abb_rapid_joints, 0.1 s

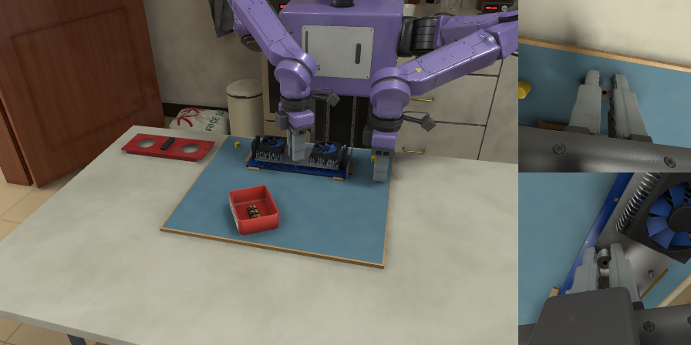R joints 139 6 41 99 -19 -65 123, 469 -38 54, 0 0 -100, -79 -61 0, 14. L joints 118 43 59 109 -48 -87 -6, 473 164 27, 0 0 -100, 100 0 0, 14. Torso joints 632. Base. Camera 1385 177 610, -79 -27 -54, -29 95 -5
T_ROB_R: MoveAbsJ [138.6,6.1,40.8,99.1,-18.7,-65.4,122.6], vmax, fine, tool0;
T_ROB_R: g_MoveTo 13.8;
T_ROB_L: MoveAbsJ [117.9,43.0,59.3,109.2,-48.4,-87.4,-5.9], vmax, fine, tool0;
T_ROB_L: g_MoveTo 13.8;
Set_torso [632.4];
Set_base [0.0,0.0,0.0];

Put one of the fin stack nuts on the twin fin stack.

T_ROB_R: MoveAbsJ [138.6,6.1,40.7,99.4,-18.8,-65.1,122.7], vmax, fine, tool0;
T_ROB_R: g_MoveTo 23.8;
T_ROB_L: g_MoveTo 0.0;
